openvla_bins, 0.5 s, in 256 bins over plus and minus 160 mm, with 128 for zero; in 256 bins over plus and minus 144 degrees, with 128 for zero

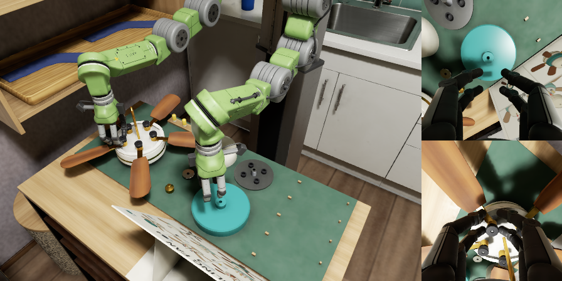R -305 -9 1001, 3 72 69, 5 -69 72, 17, tips 18 -16 146, 18 16 146, -18 20 148, -18 -19 148. L 0 124 806, 3 72 69, 22 67 -71, 31, tips 19 23 146, 18 -23 147, -18 -24 147, -18 23 146. Base. Camera 786, -3 -72 -69

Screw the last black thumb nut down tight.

130 124 133 129 145 145 65 128 121 128 128 133 128 128 135 127 128 121 128 128 128 128 128 128 128 63 128 128 128 128 128 128 128 128 128 128 128 128 128 128 128
